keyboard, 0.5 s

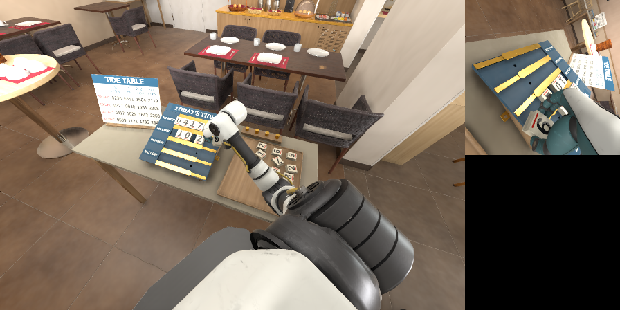R -62 528 508, 17 92 37, -98 13 13, 35, tips 15 22 124, 24 71 125, 7 71 125, -10 43 56, -22 42 51. Base. Head -40 50. Camera 674, 1 78 62, 100 -2 0

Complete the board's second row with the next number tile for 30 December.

> a24 f1 w3 i3 e9 j5 x15
